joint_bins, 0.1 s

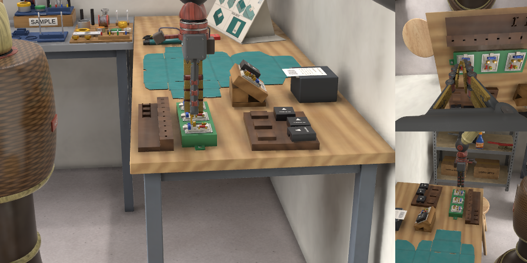R joints 9 19 36 94 -1 32 -13, 557 -86 97, -1 -1 -100, -8 100 0, 8. Torso joints 229. Base. Camera 569 -1565 603, 0 93 -36, 100 0 -1

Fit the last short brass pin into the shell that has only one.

127 129 128 127 128 128 129 0 128 128 128 128
